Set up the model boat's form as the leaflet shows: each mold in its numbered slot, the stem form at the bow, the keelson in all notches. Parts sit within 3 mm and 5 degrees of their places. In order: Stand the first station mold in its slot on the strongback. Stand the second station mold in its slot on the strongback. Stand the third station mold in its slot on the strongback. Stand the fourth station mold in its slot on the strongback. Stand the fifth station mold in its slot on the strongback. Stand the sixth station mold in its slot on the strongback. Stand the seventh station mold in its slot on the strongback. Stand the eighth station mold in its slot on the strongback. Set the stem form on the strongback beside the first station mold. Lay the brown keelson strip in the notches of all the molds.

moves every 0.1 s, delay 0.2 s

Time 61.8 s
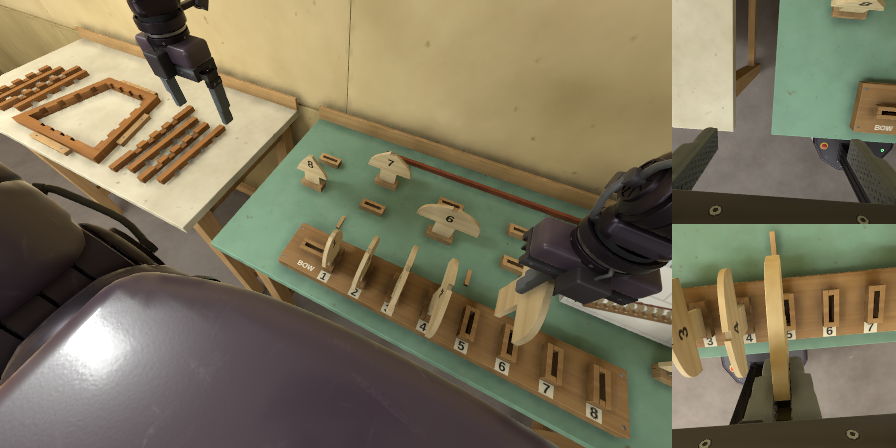C558 R570600282499600500589501454008e611507223 L435585366500600500588500453110e410500295 E528557

hold
R500510498
R501523496
R503536496e509519516
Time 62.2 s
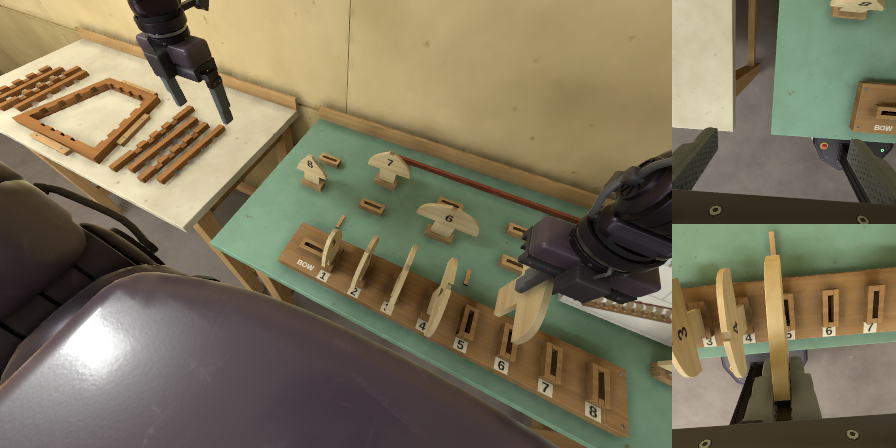C558 R570600282500600500589500454008e611508223 L435585366500600500589500453110e410500294 E528557

R503545497e512527521
R502547499e512532522
R501543499e510532519
R500531498501500499500e505524515
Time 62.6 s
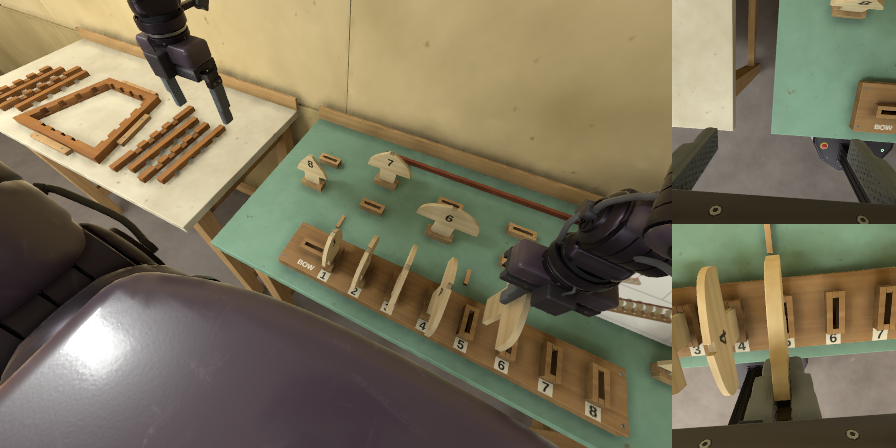C558 R571618282499600499589500454008e616519232 L435585366500600500589500453110e410500295 E528557

R499519497e502512509
R500508498e500504505
hold
R500499499
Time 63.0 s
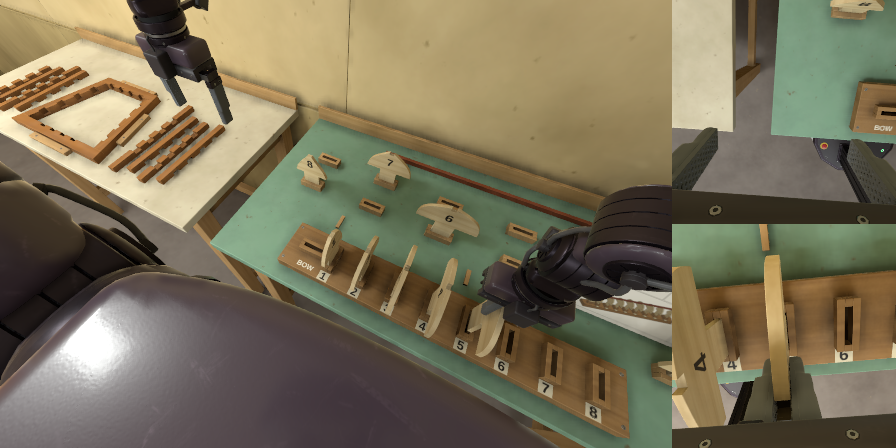C558 R571631282500600500589500454008e617525236 L434585366500600500588500453110e410500294 E528557

hold
hold
hold
R500499499
